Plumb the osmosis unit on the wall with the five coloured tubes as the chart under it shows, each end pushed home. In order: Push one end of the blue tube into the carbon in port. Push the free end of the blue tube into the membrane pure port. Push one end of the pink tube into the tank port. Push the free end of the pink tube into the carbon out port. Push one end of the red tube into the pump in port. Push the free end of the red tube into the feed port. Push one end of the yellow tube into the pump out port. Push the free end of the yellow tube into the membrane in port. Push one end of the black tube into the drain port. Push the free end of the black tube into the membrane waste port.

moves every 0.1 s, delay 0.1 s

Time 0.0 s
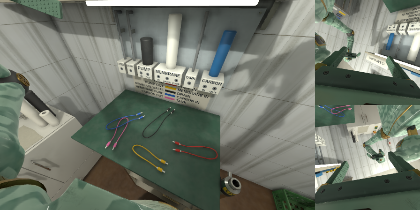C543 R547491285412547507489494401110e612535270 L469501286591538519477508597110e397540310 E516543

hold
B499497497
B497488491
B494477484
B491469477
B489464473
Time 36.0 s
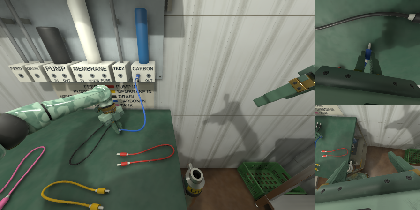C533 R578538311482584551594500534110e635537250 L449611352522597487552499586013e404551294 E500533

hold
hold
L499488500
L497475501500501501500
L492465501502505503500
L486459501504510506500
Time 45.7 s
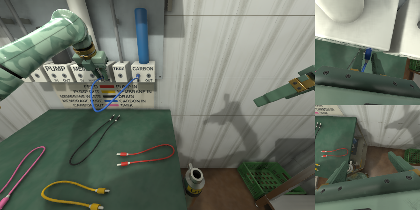C533 R578538311482584551594500534110e635537250 L434544376500589546600501499024e405528293 E500533

hold
L500499500501500500504
hold
L500499499
L500496498
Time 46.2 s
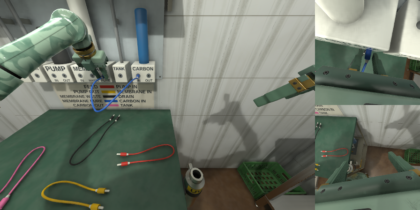C533 R578538311482584551594500534110e635537250 L434544376500588547600501499028e405528292 E500533

L500490495500500500503
L500481488
L499475480500500500503
L499477467
L498483454500501500500
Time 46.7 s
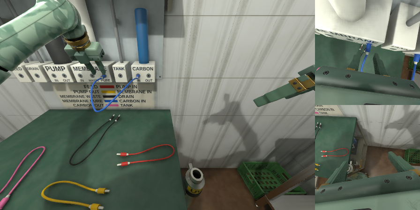C533 R578538311481584551594500534110e635537250 L434535369500588547600500499034e403524290 E500533

L495493448501505500500
L493501448501508500500
L491505449501509499500
L491507449502510499500
L491509448502511499500
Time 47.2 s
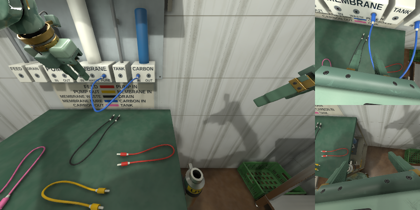C533 R578538311481584551594500534110e635537250 L431534342506586550599500488034e384524275 E500533

L491509448501511499500
L491508451501511499500
L492507454501510500500
L493506464501508500500
L496504474500506499500
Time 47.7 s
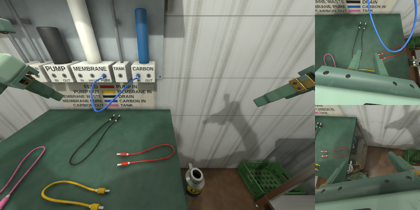C533 R578538311481584551594500534110e635537250 L426538316516584552595501469034e369532254 E500533

L498503487
hold
L500500500500500500500
hold
L500499499
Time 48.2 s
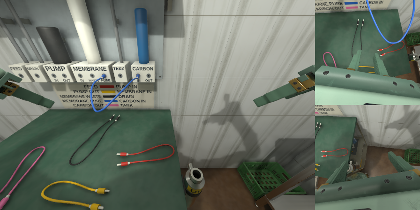C533 R578538311482584551594500534110e635537250 L425539311519583552594500465034e366534247 E500533

R499496499e500496499 L500495499e500497501
R500490498e500490498 L500489498e501492500
R500483498e499484496 L500484498e501486499
R500478498501500500500e499480497 L500479498e502482499
R500475499e498479499 L500476499e502481501
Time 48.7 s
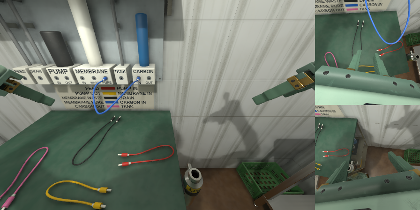C533 R578537312481584551594500534110e635537252 L425538312519583552594500465034e367536250 E500533

R500477499e498479498 L500477499501500500500e502481500
R500478499e499477496 L500478499e502479498
R500479499e499477496 L500479499e501478497
R500478500e499477497 L500478500e502477498
R500478500e499477497 L500478500e502477498
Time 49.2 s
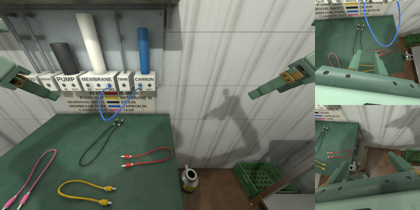C533 R578536317482584552594500534110e634537255 L425537317519583552594500465034e368536254 E500533

R500478500e499477497 L500478500e502477498
R500477500e499476497 L500477500e502477499
R500477500e499476497 L500477500e502477499
R500478500e499477497 L500479500e501478498
R500479500e499478498 L500479500e501478498
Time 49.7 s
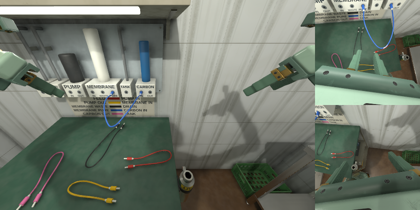C533 R578536322482584552594500534110e633536258 L425537322519583552594500465034e369536257 E500533

R500479500e499478498 L500479500500500500500e502478498
R500481501e499479497 L500481500e501479499
R500486501e500481496 L500486500e500482497
R500492500e500487497 L500492501e500488497
R500497500499500500500e500495499
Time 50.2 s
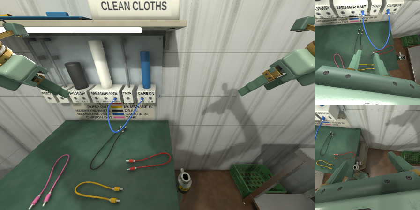C533 R578539326482584552594500534110e632536259 L425540325519583552594500465034e369537259 E500533

L500499500499500500500
hold
hold
hold
L499510494501507500500
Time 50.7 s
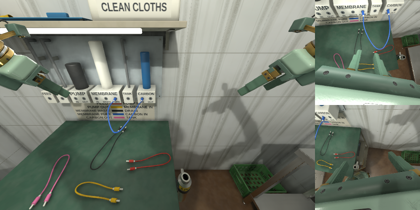C533 R578538326482584551594500534110e632535259 L425539326519584551594500465034e369535259 E500533

L497523490500514500500
L495534485500520500500
L495541481500525500500
L495544478499527500500
L495545478499528500500
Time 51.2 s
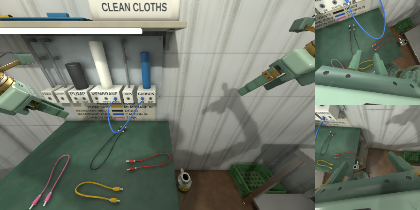C533 R578538326482584551594500534110e632535259 L423556319535583542576501436034e364542247 E500533

L494545478500529500500
L493545478500529500500
L493545478500528500500
L493545478500528500500
L492544478500528500500
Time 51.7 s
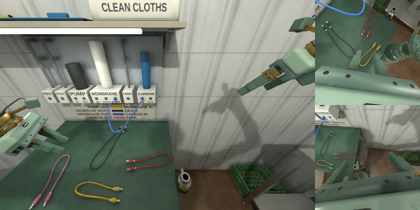C533 R578538326482584551594500534110e632535259 L420582307552584518532500405034e362544231 E500533

L492545478500529501500
L491545478500528501500
L491545478500528500500
L490544479500528500500
L489544479500528500500
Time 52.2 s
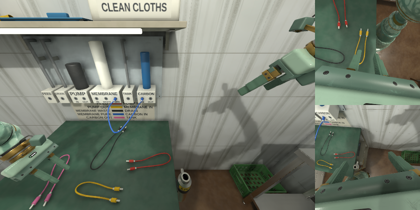C533 R578538326482584551594500534110e632535259 L415608295554584488478500402034e362546233 E500533

L486541482501528501500
L481538486501528501500
L476532491500527500500
L471528495500528501500e505511520
L466522500501528501500
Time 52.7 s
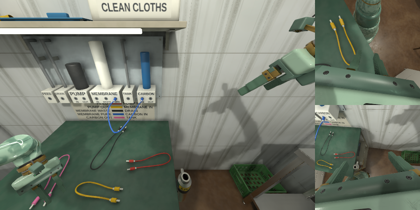C533 R578538326482584551594500534110e632535259 L404630287540584463431500427034e364554242 E500533

L461517505501528501500
L458512509500526501500
L458508512500524501500
L465504511501520501500
L475502508501514501500
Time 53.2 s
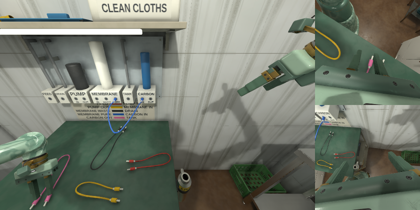C533 R578539326482584551594500534110e632535259 L383638290517584448405500469034e368560253 E500533

L488500504
hold
hold
L500499500500500500500
hold
L499507501501501500500
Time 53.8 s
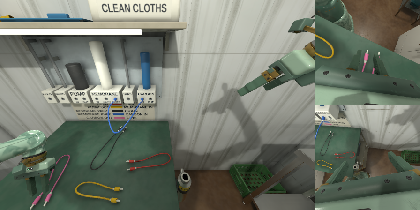C533 R578539326482584551594500534110e632535259 L378638292512584447403500477034e369562255 E500533

L497519502
L497527502501500500500
L498530503502500500500
L498528503
L499521502
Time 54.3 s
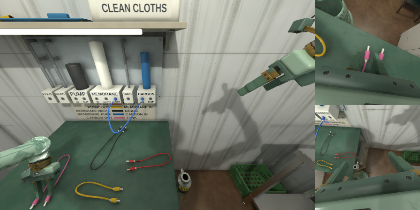C533 R578539326482584551594500534110e632535259 L377651293512585449402501478034e371567258 E500533

L500513501e504504506
hold
L500502501501500500467
hold
hold
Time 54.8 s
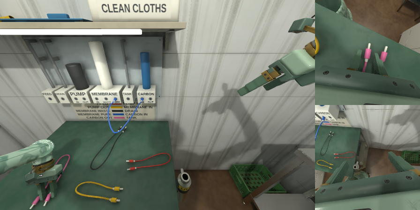C533 R578539326482584551594500534110e632535259 L376655294511585449402500478017e373570261 E500533

hold
R500500500
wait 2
L501490503500500500500
L502476506499499500500
L505464511499493500500
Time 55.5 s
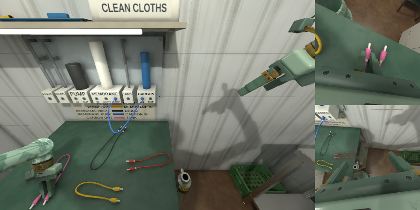C533 R578539326482584551594500534110e632535259 L376652295511585449402500478013e373569261 E500533

L511457515499485500500
L517457520499479500500
L522460523499474501500
L523462524500472501500
L524461525500471500500
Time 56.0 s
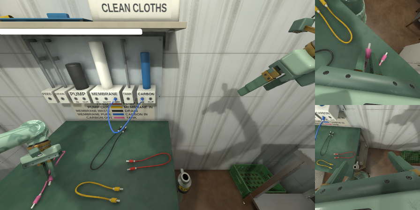C533 R578539326482584551594500534110e632535259 L385630305528585456417499445013e371561261 E500533

L523462525500472500500
L522463525500472500500
L523462526500471500500
L522462525500472500500
L522462526500472500500
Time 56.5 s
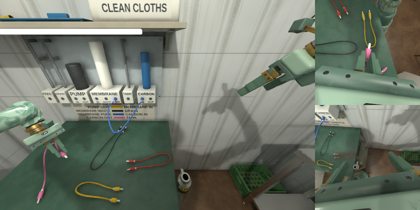C533 R578539326482584551594500534110e632535259 L398609320547585477458499409013e369554260 E500533

L521463526500472501500
L521463526500472501500e499485499
L521462526500472500500e500487500
L520462526501472500500e501489503
L520464526501472501500
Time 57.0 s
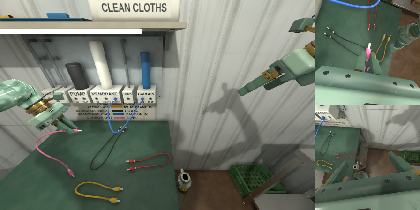C533 R578539326482584551594500534110e632535259 L409587334551586504511499401013e369547260 E500533

L521468526500472501500
L524471526500472500500
L527476526500472500500
L529480525500472500500
L532485525501472501500
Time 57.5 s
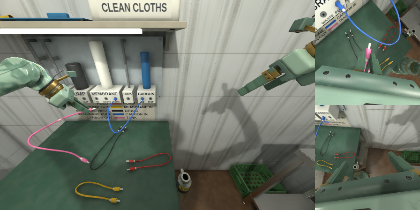C533 R578538326482584551594500534110e632535259 L423571349541586530561499420013e372541266 E500533

L534490525501472501500
L536495525500471500500
L538499524500472500500
L539501524500472500500e535481532
L537504525500473501500
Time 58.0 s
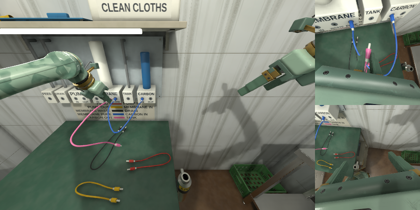C533 R578538326482584551594500534110e632535259 L443568363519587546593499463013e384533281 E500533

L532512525500476501500
L525522525500481500500
L516529522500488500500
L508531519500493500500
L502527514
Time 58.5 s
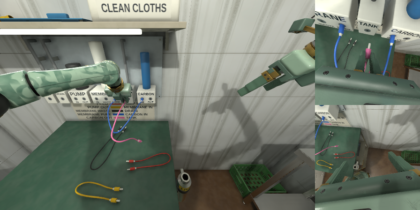C533 R578539326482584551594500534110e632535259 L457578377501587550600500497013e405530296 E500533

L500521509
L499512504
hold
hold
L499500499
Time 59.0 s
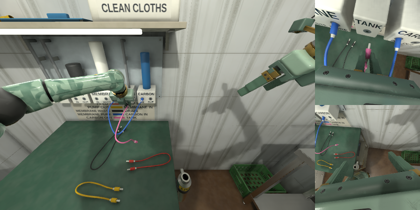C533 R578539326482584551594500534110e632535259 L457585380501587550600500499013e409536299 E500533

hold
hold
L500500500
hold
hold
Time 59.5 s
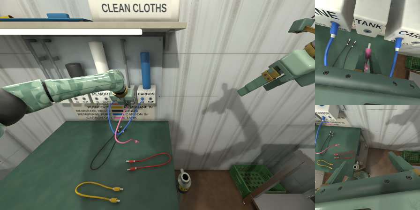C533 R578539326482584551594500534110e632535259 L457586381501587550600500499013e409536299 E500533

hold
hold
hold
hold
hold
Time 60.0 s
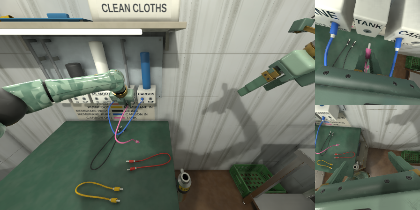C533 R578539326482584551594500534110e632535259 L457586381501587550600500499013e409536299 E500533

L499498501
L498497502501500500500
L497496503
L497496503
L497496503501500500500
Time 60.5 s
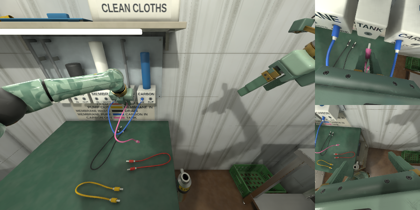C533 R578539326482584551594500534110e632535259 L456585382501586551600500499013e409536299 E500533

L497496503
L497496503501499500500
L497496503
L497496503
L498498503
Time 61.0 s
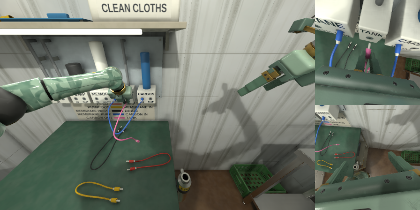C533 R578539326482584551594500534110e632535259 L455583384500586552600500500013e409535299 E500533

L499500504
L499501504
L500502504
L500502505
L499501505
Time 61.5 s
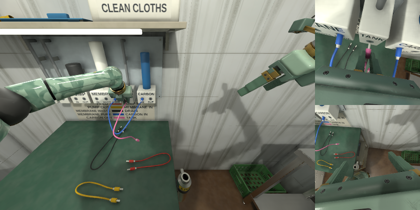C533 R578539326482584551594500534110e632535259 L454583386500586552600500500013e410536300 E500533

L499501504501500500500
L500502504
L500502505
L499502505
L500499499
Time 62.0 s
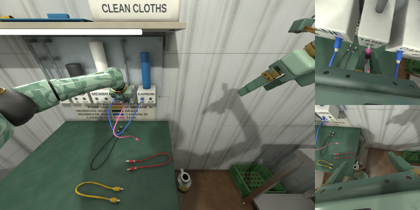C533 R578539326482584551594500534110e632535260 L454584389500585552600500499013e412537301 E500533

hold
hold
hold
hold
hold
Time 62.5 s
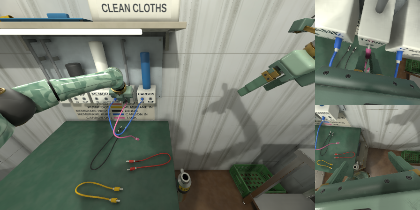C533 R578539326482584551594500534110e632535259 L454584388500585552600500500013e412537301 E500533

hold
hold
L500499501
L500499503
L499499505
L499500508
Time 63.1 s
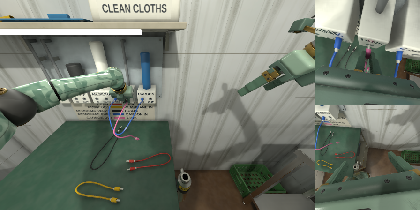C533 R578539326482584551594500534110e632535260 L454584389500586552600500499013e412538301 E500533

L499500509
L499500510502500500500
L499501511
L499501513503500500500
L499502514
